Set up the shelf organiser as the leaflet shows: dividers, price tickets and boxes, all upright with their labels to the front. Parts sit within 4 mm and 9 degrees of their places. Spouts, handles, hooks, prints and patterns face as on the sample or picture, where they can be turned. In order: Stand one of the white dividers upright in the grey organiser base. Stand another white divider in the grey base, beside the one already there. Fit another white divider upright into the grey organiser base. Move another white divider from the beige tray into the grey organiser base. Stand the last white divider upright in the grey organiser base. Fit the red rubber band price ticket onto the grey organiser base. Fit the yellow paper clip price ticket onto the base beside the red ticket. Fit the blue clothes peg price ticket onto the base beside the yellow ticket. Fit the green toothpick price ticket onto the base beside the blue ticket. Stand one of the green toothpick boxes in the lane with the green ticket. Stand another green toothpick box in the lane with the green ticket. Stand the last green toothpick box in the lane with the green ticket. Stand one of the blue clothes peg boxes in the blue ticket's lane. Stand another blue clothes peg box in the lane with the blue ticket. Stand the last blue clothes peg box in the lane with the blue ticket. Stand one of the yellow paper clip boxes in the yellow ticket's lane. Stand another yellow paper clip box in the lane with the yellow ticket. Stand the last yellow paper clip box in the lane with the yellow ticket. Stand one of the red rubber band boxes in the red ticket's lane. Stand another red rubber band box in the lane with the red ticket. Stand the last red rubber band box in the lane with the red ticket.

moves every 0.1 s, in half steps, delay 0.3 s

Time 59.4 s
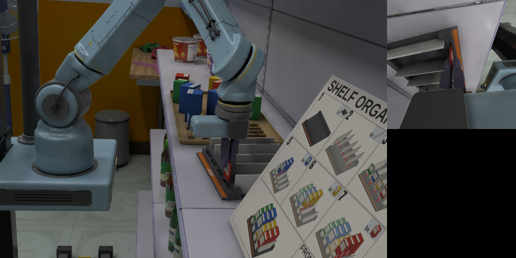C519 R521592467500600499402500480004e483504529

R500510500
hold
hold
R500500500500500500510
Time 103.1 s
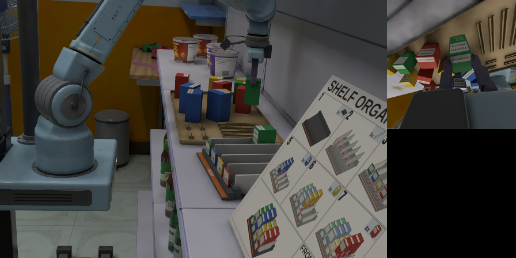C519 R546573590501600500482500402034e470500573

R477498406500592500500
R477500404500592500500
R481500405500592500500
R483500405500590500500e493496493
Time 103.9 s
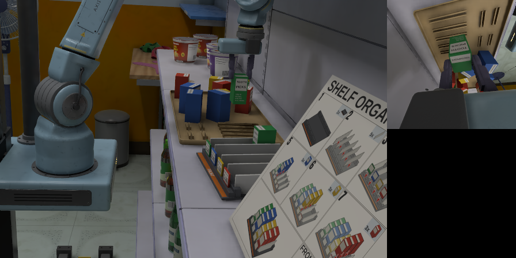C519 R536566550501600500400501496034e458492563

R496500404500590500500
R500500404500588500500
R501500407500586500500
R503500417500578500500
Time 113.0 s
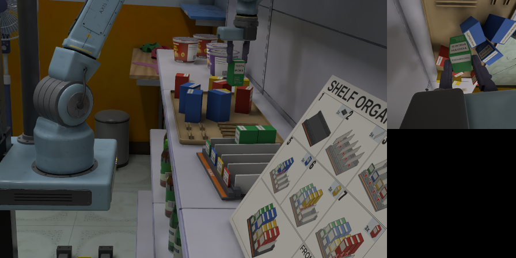C519 R536562586501600500403501474034e457494574

R481500374500572500500
R479498372500572502500
R479500372500574502500
R481500372498574500500e517504487
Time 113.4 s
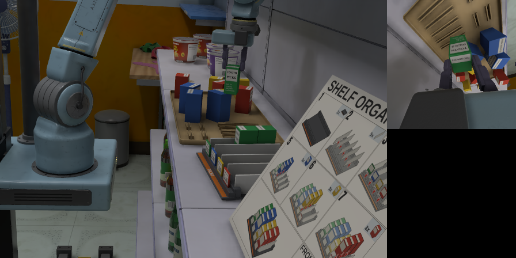C519 R532562559501600500404501529034e453490565

R481500374498572500500e526508491
R482506381500568500500
R485512387500564500500
R488522414498548500500
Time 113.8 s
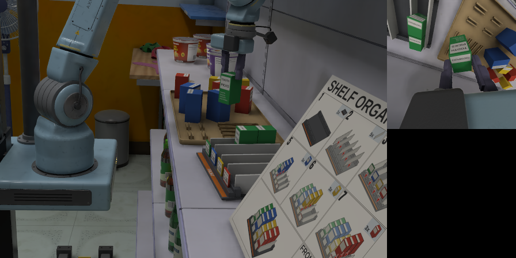C519 R528562530500600500434500575034e455490560

R492526448498530500500
R496518477500514500500
hold
hold
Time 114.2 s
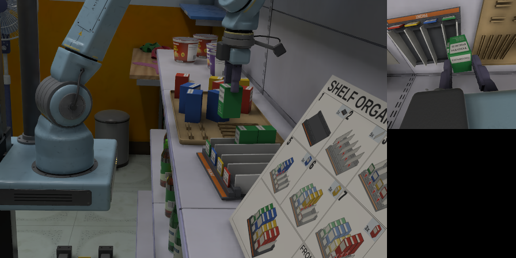C519 R524565507500600500474500597034e463493557

hold
hold
R500514500498498500500
R500530500
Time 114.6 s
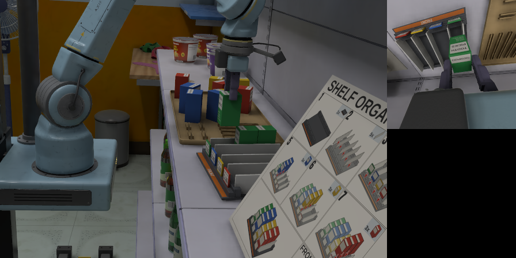C519 R524567504500600500481500598034e466494557

R500542500
R500550500
R500554500
R500552500
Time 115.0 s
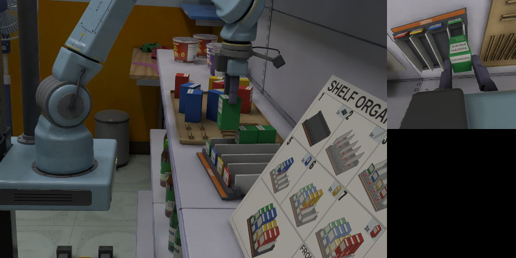C519 R524570504500600499480501598034e467494558

R500542500
R502532500
R502524500
R500518500
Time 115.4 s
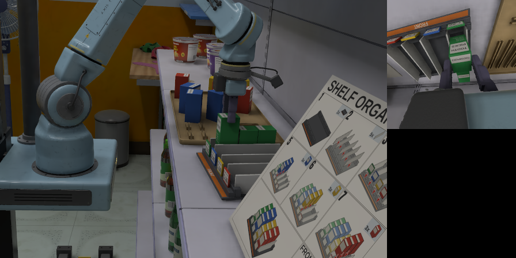C519 R524581504500600499480501598034e472497558

hold
hold
hold
hold
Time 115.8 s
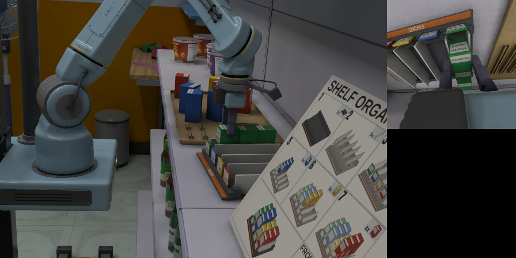C519 R524587504500600499480501598034e475499559

R500500500500500500507
hold
hold
hold
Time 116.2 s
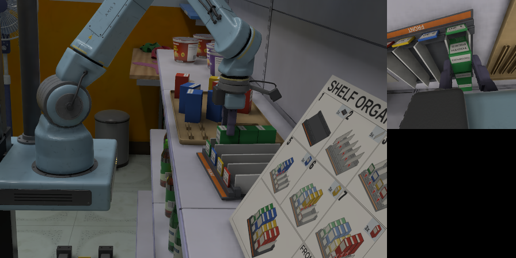C519 R524587504500600499480501598034e475499559

R500496498
R501486496
R503470496
R502450502500498500500
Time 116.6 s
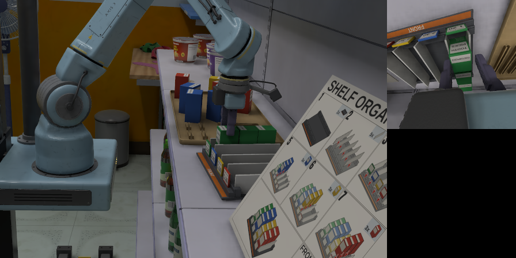C519 R524587504500600499480501598041e475499559

R502448523500490500500
R501462549500476500500
R501482582500462500509
R500494606500452500500
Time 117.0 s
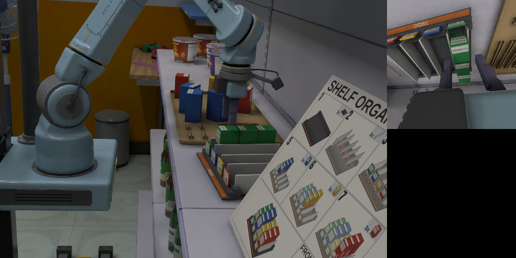C519 R524579504501600499478501598041e472497558

R496500619500444502500
R491500622500442502500
R483502621502442500500
R479508620502442500500
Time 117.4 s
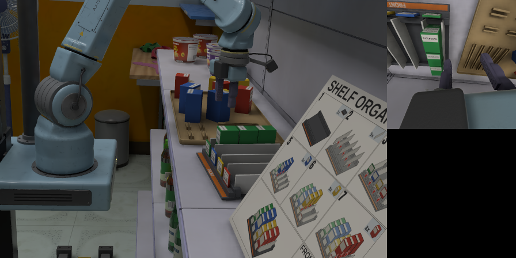C519 R525576523501600499450501587050e462493562

R474510617500444500500
R469506620500442500500
R464500615502444500500
R462500607502446502500
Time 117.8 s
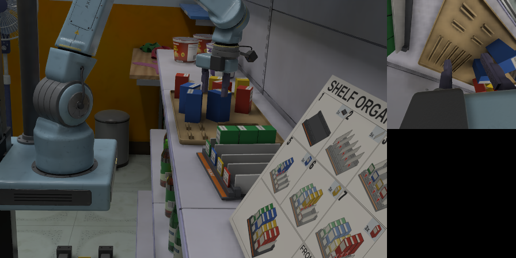C519 R521577549501600500418501557050e450489564

R468500585500456500500
R477500559500472500500
R486500532502484500500
hold
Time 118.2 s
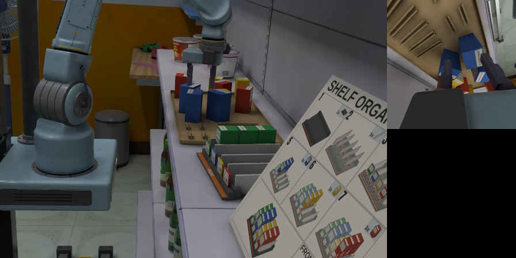C519 R513577574500600500402500519050e443487564

hold
hold
hold
R500516500
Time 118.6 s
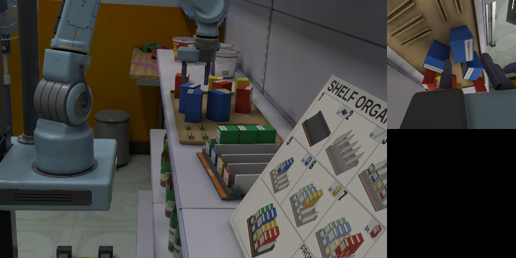C519 R510577580501600500400501509050e440487564

R500534500
R498542502
R496536501
R496522499
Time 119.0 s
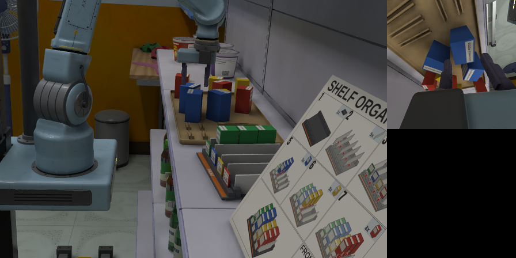C519 R511580580501600501400501509050e441487565

hold
hold
R502498500498500500492
hold
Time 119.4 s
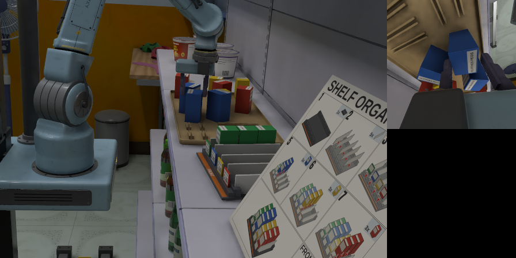C519 R510586580501600500400500509050e444489568

hold
hold
hold
hold
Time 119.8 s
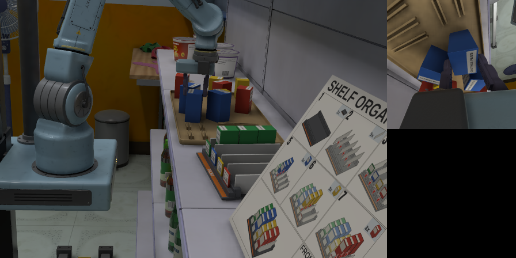C519 R510586580501600500400501509043e444489569

R500484500
R500464500
R498436500
R500414502
R502406498
R505414493
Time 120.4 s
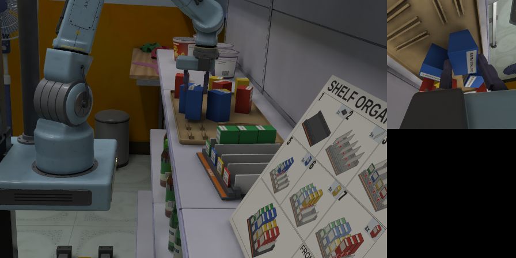C519 R510582580501600500400501509043e442488567

R515438474500498500500
R526464450500494500500
R543484423500492502500
R555496402500490500500e535510519
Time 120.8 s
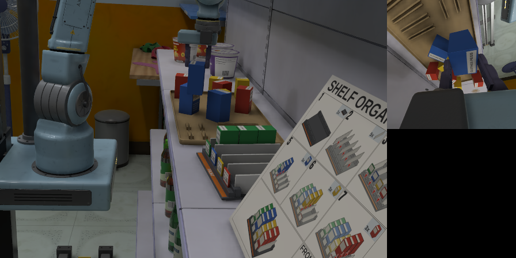C519 R511563579501600500400501509043e437485557

R559502391500488500500
R560500389500488500500
R560500387500488500500
R562502389500488500500
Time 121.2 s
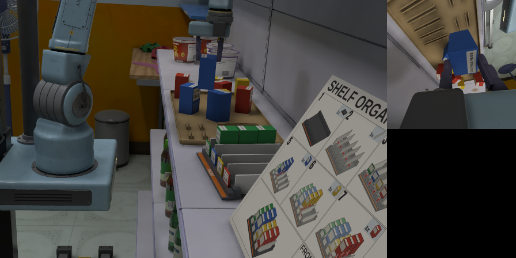C519 R519558564500600500400500504043e440486557

R560500389500488500500
R560500389500488500500
R560500389500488500500
R559504391498488498500
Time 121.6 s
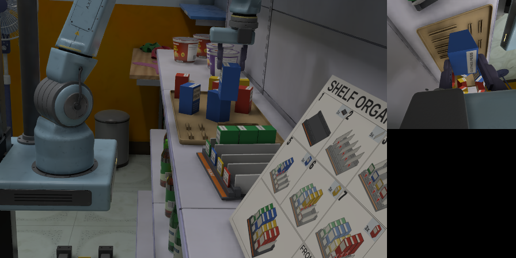C519 R532558539500600500400500494043e455490559

R556512399498490498500
R547522411500490500500
R531532441500492500500
R516534468
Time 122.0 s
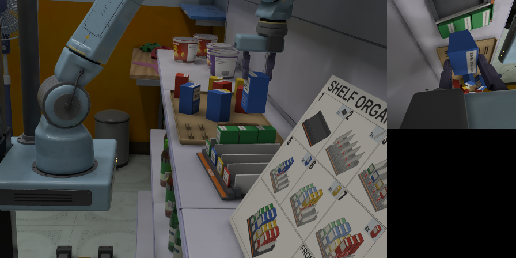C519 R545559516500600500401500485043e473497553

R506520489
hold
hold
hold
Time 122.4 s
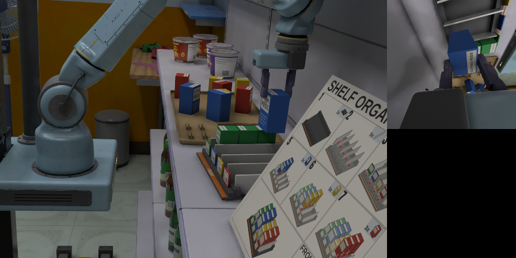C519 R552565501500600500402500480043e484504545

hold
R500520502498500498500
R500542502499500496500
R500556502
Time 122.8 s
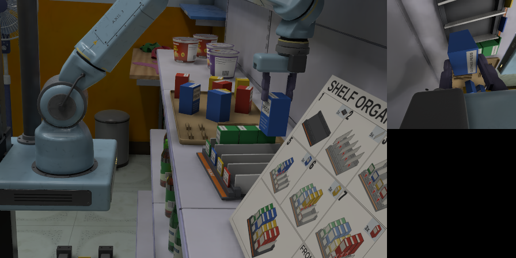C519 R552565501500600500402500480043e485504545

R502560500
R502556500e521516510
R502546500
R502534500
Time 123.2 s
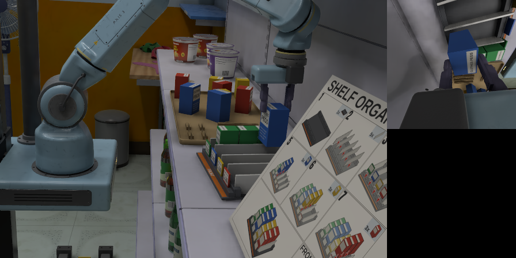C519 R552573501502600499402502480043e485505546

R502522500
R500512500
hold
hold
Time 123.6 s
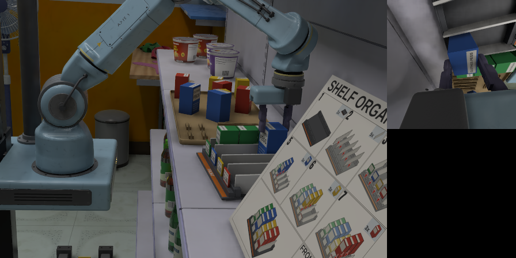C519 R553583501502600499402502480043e489508548

R500500500500500500497
R500500500500500500496
R500498500500500500510
R500498500500500500507
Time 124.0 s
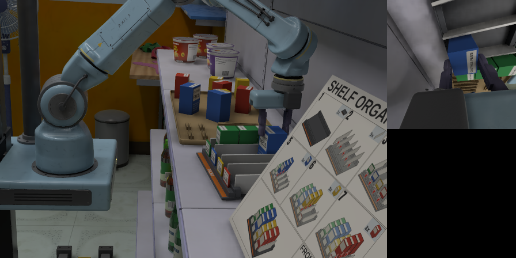C519 R553585501502600499402502480043e490508548

R500500500
hold
R500500500
R504492501
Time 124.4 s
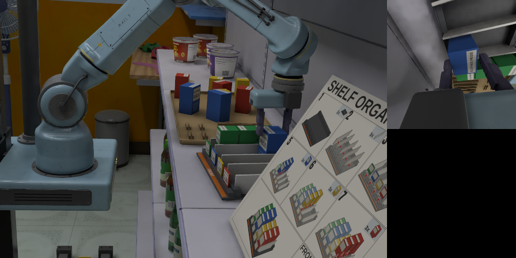C519 R553585501502600499402502480050e490508548

R506482503
R499468514500506500500
R490460531500512500512
R481470559500522500500
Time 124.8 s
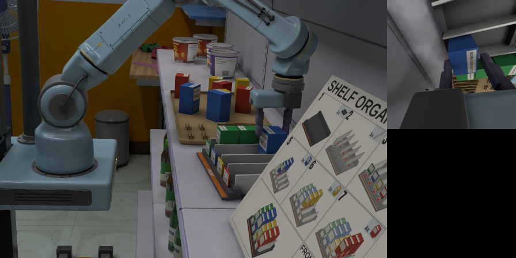C519 R553584502502600499402502480050e490508548

R472488584500532500500
R465498601500538500500
R461498611502542500500
R460500613502542502500
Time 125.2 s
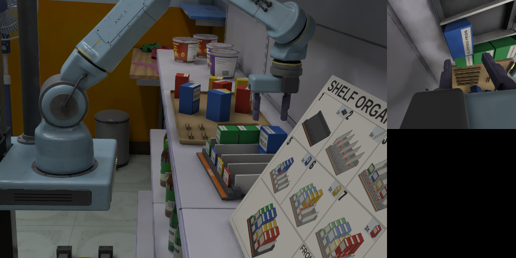C519 R551577508502600499401502490057e485505552

R462500615500542502500e447492574
R462500615500542500500e446496571
R462500613502544500500e445498565
R461500611502544500500e447502563
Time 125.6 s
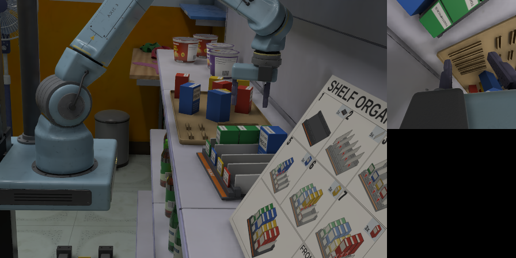C519 R543577532502600499402502520062e474500566

R463500611502542502500
R464500607500540502500
R468500596500538500500
R474502572502528500500
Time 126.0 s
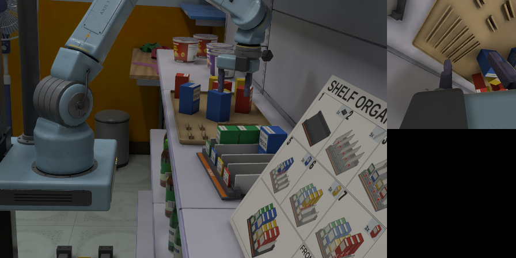C519 R535577556502600500413502550062e461500581

R483502546502516500500
R494500519500508500500
hold
hold
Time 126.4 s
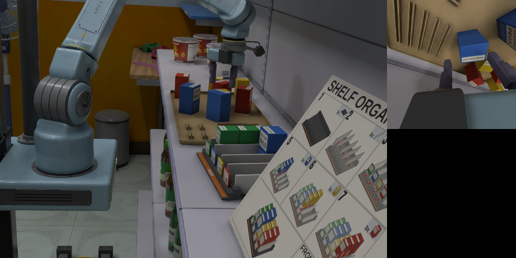C519 R528577577501600500430501571062e452502593

hold
R500500500
R500502500
R500516500
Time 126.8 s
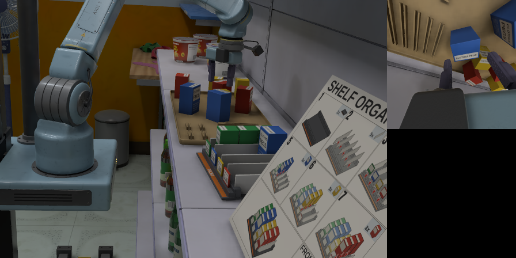C519 R527577579501600500432501574062e450502595

R498530500
R498536502
R497534504
R498520502502500500500
R500506500
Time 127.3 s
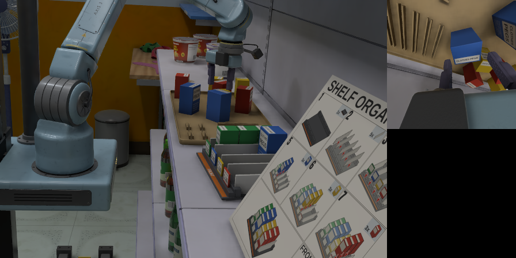C519 R527580579501600500432501573062e451503596

R500500500
R500500502500500502492
hold
R500500500500500500500
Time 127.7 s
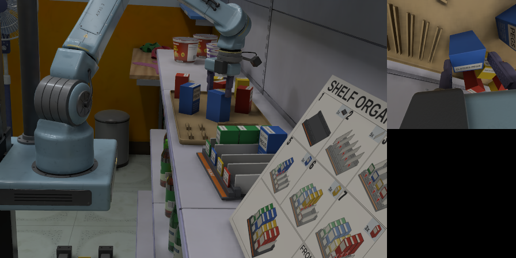C519 R527585579501600500432500573062e453505597

hold
hold
hold
R500484500
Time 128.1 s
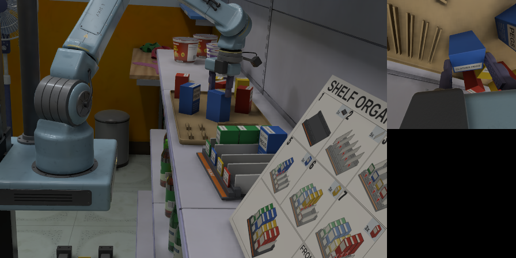C519 R527585579500600500432500573055e453505597

R503464496500496500500
R511436484500482500500
R521414465500464500500
R533406443500442500500
R540412426500424500500
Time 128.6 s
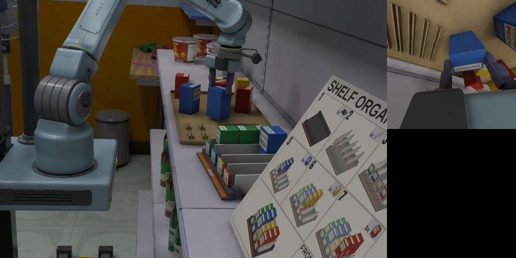C519 R527581579500600500431500573055e452503595

R540440416500416500500
R534466415500412500500
R528486416500414500500
R522496417500414500500
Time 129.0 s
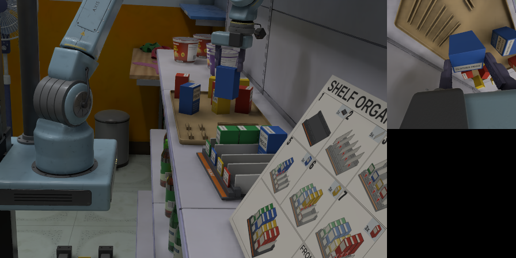C519 R533563568500600500408500540055e454496580

R516500415500412500500
R512500415500412500500e521498455
R504500411500412500500e516498456
R498500412500414500500
